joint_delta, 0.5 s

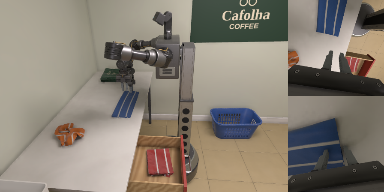R joints 81 32 -124 106 -51 -17 -20, 430 -232 818, 1 6 -100, 0 -100 -6, 45. L joints 115 41 -113 143 -71 7 -81, 361 262 1072, -1 0 -100, -100 0 1, 20. Torso joints 823. Base. Camera -4 1602 1723, 14 -88 -46, -99 -14 -4

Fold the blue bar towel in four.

R492492501491502499502491 L499501500499500500497500 B500500500
